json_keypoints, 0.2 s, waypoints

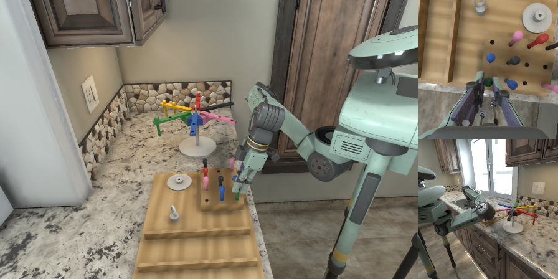R 434 269 98, 22 21 -95, 68 -73 0, 16. Base. Camera 146 832 654, 49 -70 -52, -82 -57 -2
{"arm": {"points": [407.9, 243.4, 212.6, 422.1, 282.2, 98.5, 446.9, 255.6, 98.3]}, "base": [0.0, 0.0, 0.000]}

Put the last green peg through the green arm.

{"arm": {"points": [407.9, 243.4, 230.6, 423.6, 280.5, 116.5, 445.3, 257.3, 116.3]}}
